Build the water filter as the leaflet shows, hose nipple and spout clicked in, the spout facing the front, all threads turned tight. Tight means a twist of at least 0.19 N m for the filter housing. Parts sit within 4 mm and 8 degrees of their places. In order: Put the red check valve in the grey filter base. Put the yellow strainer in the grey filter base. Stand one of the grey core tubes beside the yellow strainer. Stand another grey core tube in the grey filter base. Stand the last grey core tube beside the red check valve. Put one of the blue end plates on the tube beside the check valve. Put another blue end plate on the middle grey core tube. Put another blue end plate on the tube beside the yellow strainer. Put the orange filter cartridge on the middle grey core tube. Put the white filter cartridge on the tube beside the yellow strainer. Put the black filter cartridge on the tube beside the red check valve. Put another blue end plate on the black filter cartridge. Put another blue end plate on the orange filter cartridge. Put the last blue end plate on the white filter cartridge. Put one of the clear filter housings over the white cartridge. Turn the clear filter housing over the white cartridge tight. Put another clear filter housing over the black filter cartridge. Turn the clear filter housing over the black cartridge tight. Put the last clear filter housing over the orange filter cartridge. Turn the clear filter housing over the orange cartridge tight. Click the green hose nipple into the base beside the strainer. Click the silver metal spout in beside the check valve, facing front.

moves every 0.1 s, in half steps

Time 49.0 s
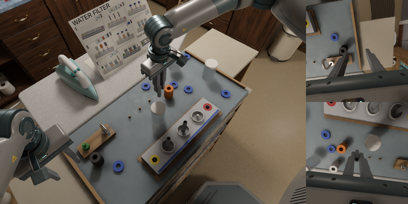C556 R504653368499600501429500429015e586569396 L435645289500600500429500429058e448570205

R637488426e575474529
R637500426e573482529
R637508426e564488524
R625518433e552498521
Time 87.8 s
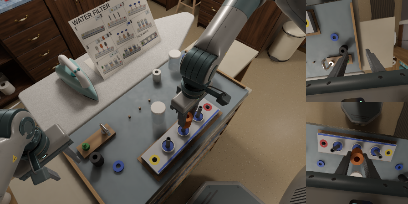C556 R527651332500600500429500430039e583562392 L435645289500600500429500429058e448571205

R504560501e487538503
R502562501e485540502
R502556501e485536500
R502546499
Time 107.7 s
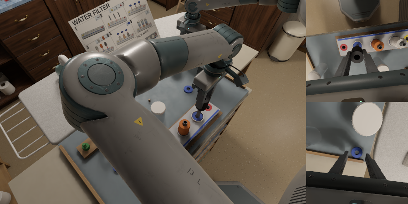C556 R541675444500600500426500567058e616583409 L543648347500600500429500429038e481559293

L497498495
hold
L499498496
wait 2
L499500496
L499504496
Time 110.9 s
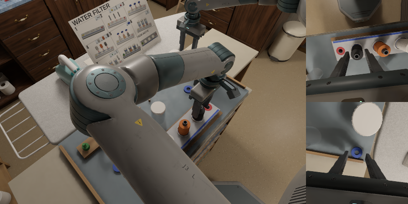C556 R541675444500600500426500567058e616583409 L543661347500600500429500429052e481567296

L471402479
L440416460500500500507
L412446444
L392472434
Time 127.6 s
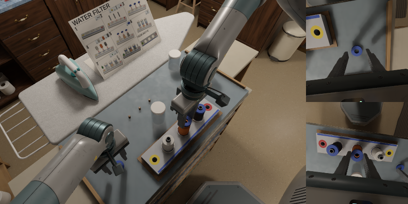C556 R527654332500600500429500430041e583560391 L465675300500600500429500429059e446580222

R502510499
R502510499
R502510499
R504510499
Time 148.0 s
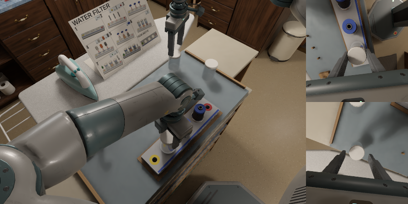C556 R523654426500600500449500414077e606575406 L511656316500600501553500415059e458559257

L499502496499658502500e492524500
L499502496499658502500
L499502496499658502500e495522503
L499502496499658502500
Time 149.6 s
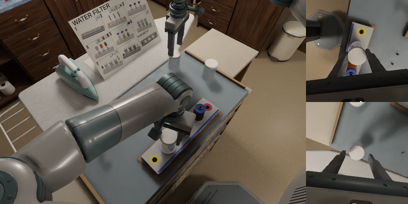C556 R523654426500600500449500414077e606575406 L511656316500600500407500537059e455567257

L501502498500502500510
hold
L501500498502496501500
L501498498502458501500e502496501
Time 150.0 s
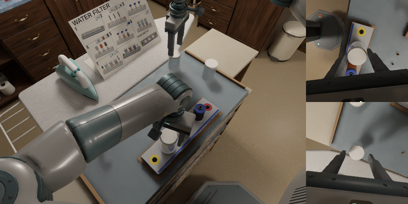C556 R523654426500600500449500414077e606575406 L511657316500600500407500536069e455568257

L501498496502412501500
L501498496500372500500e504486501
L501498498500354500500
L501498498500346500500
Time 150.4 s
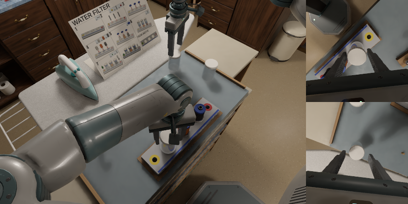C556 R523654426500600500449500414077e606575406 L511657316500600500402500483069e455566257

L501498498500344500500e505486504
L501498498500344500500
L501498498500344500500e507482504
L501498498500344500500
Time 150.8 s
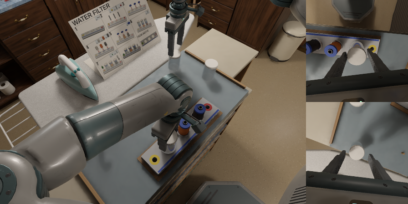C556 R523654426500600500449500414077e606575406 L511657316500600500457500410069e456563257

L501498498500342500500e506484502
L501498498500342500500
L502498499502342501500e506482502
L501498496502344501500
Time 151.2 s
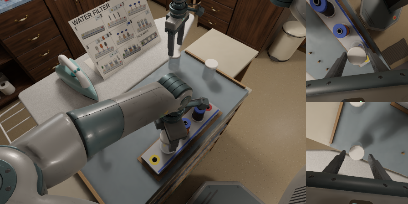C556 R523654426500600500449500414077e606575406 L511657316500600500540500408069e457560258

L501500496502344501500e506482502
L501498498500344500500
L501498498500342500500e509480505
L501498498500342500500
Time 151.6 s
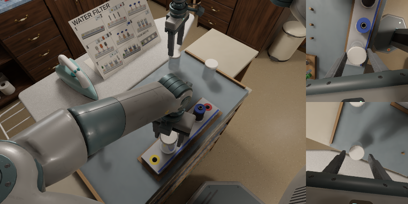C556 R523654426500600500449500414077e606575406 L511657316500600500595500469069e458557258

L502498499502344501500e511478505
L502498499500344500500
L501498498500344500500e511476505
L501500498500348500500
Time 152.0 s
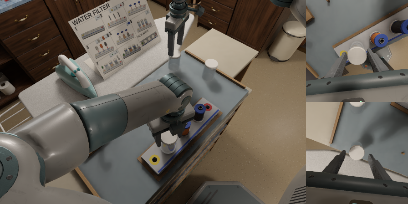C556 R523654426500600500449500414077e606575406 L511657316500600500586500551069e460554259

L501500496500386500500
L501498498502432501485
hold
hold
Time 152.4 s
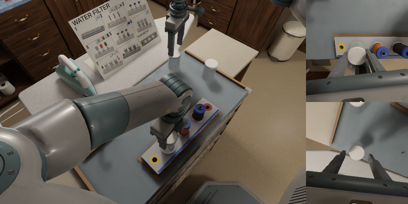C556 R523654426500600500449500414077e606575406 L512657316500600500560500580058e461551259

hold
L499498496500504500500
L501498496500542500500
L501498496500588500500e494516500
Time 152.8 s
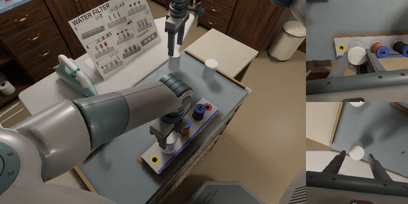C556 R523654426500600500449500414077e606575406 L512657316500600500563500578058e461552259

L501498496500628500500
L501498496500646500500e488524497
L501498498500654500500
L501498498500656500500e488526497
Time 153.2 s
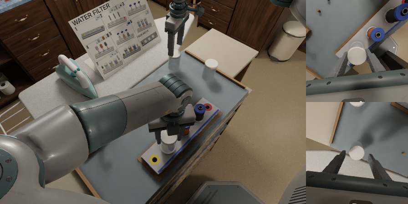C556 R523654426500600500449500414077e606575406 L511657316500600500600500506058e459555259

L501498498500656500500
L501500496500656500500e488524497
L501500496500656500500
L501500496500658500500e492524500
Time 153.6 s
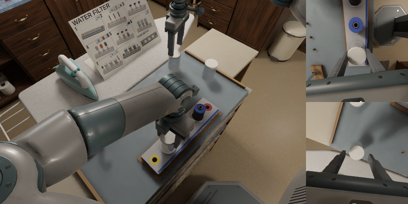C556 R523654426500600500449500414077e606575406 L511657316500600500571500429058e458558258

L501500496500658500500
L501500496500658500500e492520498
L501500496500656500500
L501500496500656500500
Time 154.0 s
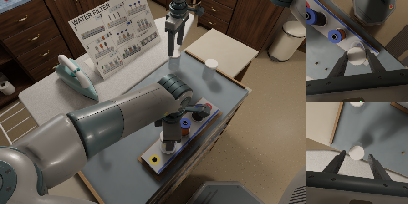C556 R523654426500600500449500414077e606575406 L511657316500600500504500400058e457561258

L501500496500656500500e492520498
L501500496500658500500
L501500496500658500500
L501500496500658500500e494520498
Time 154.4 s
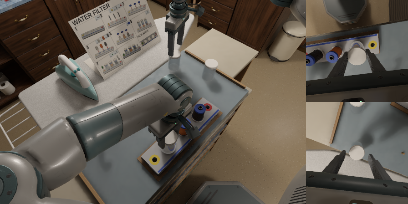C556 R523654426500600500449500414077e606575406 L511657317500600500421500439058e456564257

L501500496500656500500
L501500496500656500500e496516499
L501498496500652500500
L501498496500616500500
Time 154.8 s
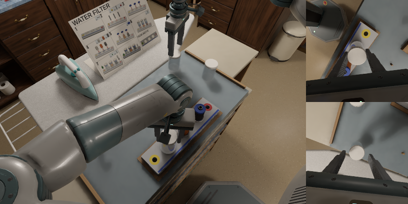C556 R523654426500600500449500414077e606575406 L511657317500600500402500518058e455567257

hold
L501498496500530500500
hold
hold
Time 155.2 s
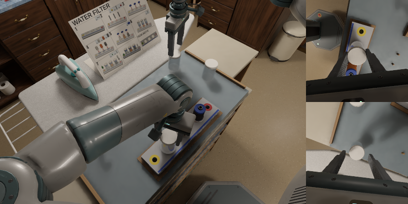C556 R523654426500600500449500414077e606575406 L511657317500600500407500538058e455568257

hold
L499498496500500500510
hold
hold
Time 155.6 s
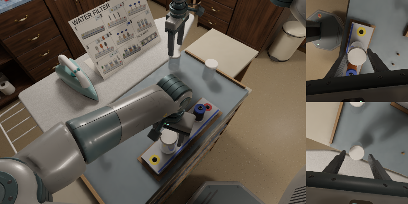C556 R523654426500600500449500414077e606575406 L511657316500600500407500538068e455568257

hold
L502500499500494500500
L502500499500456500500e501494502
L502498499500410500500
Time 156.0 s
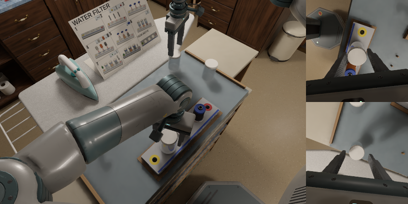C556 R523654426500600500449500414077e606575406 L511657316500600500404500528068e455568257

L501498498500372500500
L501498498500354500500e504484501
L501498498500348500500
L501498498500344500500
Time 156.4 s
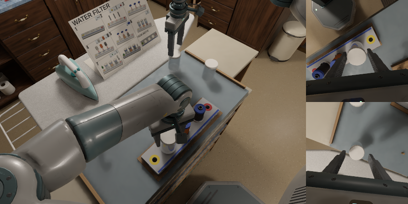C556 R523654426500600500449500414077e606575406 L511657316500600500412500453068e455565257

L503498497500344500500e505488504
L502498499500344500500
L501498498500344500500e507482504
L501498498500344500500
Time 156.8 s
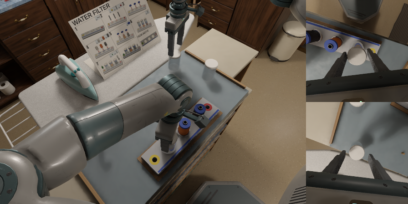C556 R523654426500600500449500414077e606575406 L511657316500600500477500403068e456563258

L501498498500342500500
L501498498502342501500e506486502
L501498498500342500500
L501498496500344500500e508482502
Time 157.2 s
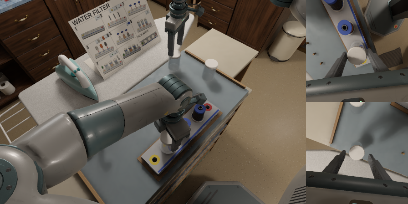C556 R523654426500600500449500414077e606575406 L511657316500600500558500419068e457560258

L503498497500344500500
L501498498500344500500e509480505
L501498498502342501500
L501498498502342501500
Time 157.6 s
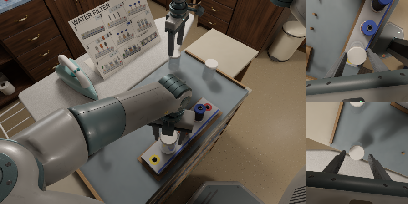C556 R523654426500600500449500414077e606575406 L511657316500600500599500490068e459557258

L501500498500344500500e509480505
L501500498500344500500
L501498498500348500500
L501498496500386500500
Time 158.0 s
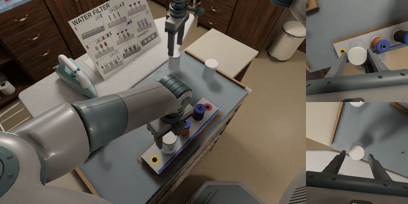C556 R523654426500600500449500414077e606575406 L511657316500600500574500567068e460553259

L501498496500432500485
L501498498
hold
hold
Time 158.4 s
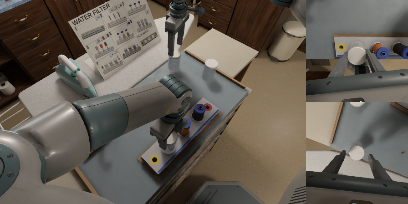C556 R523654426500600500449500414077e606575406 L512657316500600500560500580058e461552259

L501498498500504500500
L501498496500542500500e499504502
L501498496499588502500
L501498496499626502500
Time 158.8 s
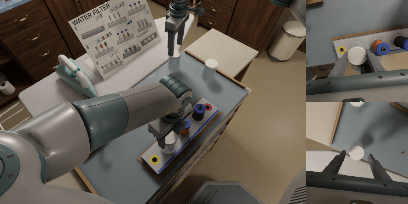C556 R523654426500600500449500414077e606575406 L512657316500600500573500569058e460553259

L501500498500646500500e490526499
L501500498500654500500
L501500498500656500500
L501500498500656500500e490524499
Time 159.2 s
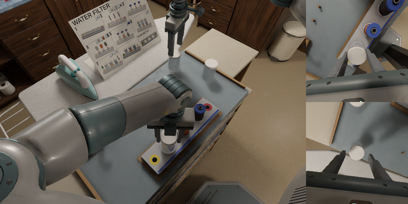C556 R523654426500600500449500414077e606575406 L511657316500600500599500485058e459557258

L501500498500656500500
L501500498502658501500
L501500496502658501500e492522498
L501500496502658501500
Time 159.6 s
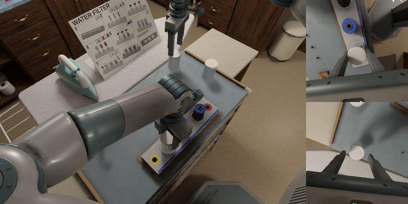C556 R523654426500600500449500414077e606575406 L511658316500600500554500416058e457560258

L501500496500656500500
L501500496500656500500e492520498
L501500496500656500500
L501500496500658500500
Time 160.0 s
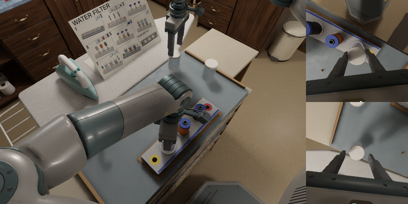C556 R523654426500600500449500414077e606575406 L511658316500600500483500401058e456563258

L501500496500658500500e494518498
L501500496500658500500
L501500496500658500500
L501500496500656500500e494520498
